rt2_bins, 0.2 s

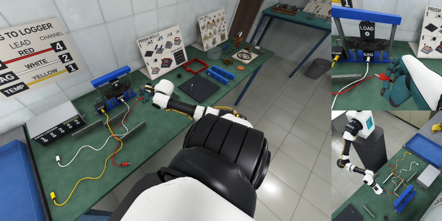R 470 -438 110, 33 35 -88, 82 -57 8, 0, tips 18 36 105, 21 58 107, 7 45 63, -10 43 56, -22 42 51. Base. Head -55 51. Camera 35 -68 703, 36 -51 -78, -82 -57 0

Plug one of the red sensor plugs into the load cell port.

0 137 132 132 130 125 100 255 128 128 129 128 128 128 128 128 128 128 128 128 128 128 128 128 128 128 128 128
